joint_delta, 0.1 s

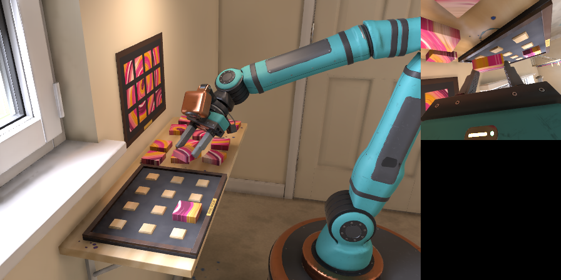R joints 8 -18 130 58 48 -87, 565 73 916, 55 56 -62, -72 70 0, 54. Camera 495 991 1372, 1 -91 -42, -100 -1 0

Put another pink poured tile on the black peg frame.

R496548465499598412490
